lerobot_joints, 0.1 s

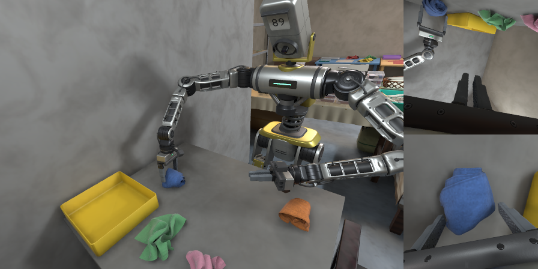R joints 88 47 -122 73 99 -50 -85, 523 -341 46, 13 5 -99, 93 33 14, 100. L joints 39 54 -83 113 90 27 139, 440 59 173, 67 -74 3, 74 67 3, 10. Torso joints 447. Base. Camera 943 330 637, -63 -63 -45, -68 73 -8
{"right_j1.pos": 88.3, "right_j2.pos": 47.4, "right_j3.pos": -122.4, "right_j4.pos": 73.4, "right_j5.pos": 98.6, "right_j6.pos": -49.5, "right_j7.pos": -85.3, "right_grip.pos": 91, "left_j1.pos": 39.3, "left_j2.pos": 53.7, "left_j3.pos": -83.4, "left_j4.pos": 113.3, "left_j5.pos": 89.7, "left_j6.pos": 26.5, "left_j7.pos": 138.8, "left_grip.pos": 9, "t1.pos": 447.3, "forward.pos": 0.0, "left.pos": 0.0, "turn_left.pos": 0.0}

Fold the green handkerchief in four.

{"right_j1.pos": 91.2, "right_j2.pos": 48.9, "right_j3.pos": -122.1, "right_j4.pos": 75.7, "right_j5.pos": 98.4, "right_j6.pos": -52.1, "right_j7.pos": -84.6, "right_grip.pos": 91, "left_j1.pos": 39.2, "left_j2.pos": 53.4, "left_j3.pos": -83.7, "left_j4.pos": 112.8, "left_j5.pos": 88.8, "left_j6.pos": 26.9, "left_j7.pos": 139.5, "left_grip.pos": 9, "t1.pos": 450.5, "forward.pos": 0.0, "left.pos": 0.0, "turn_left.pos": 0.0}
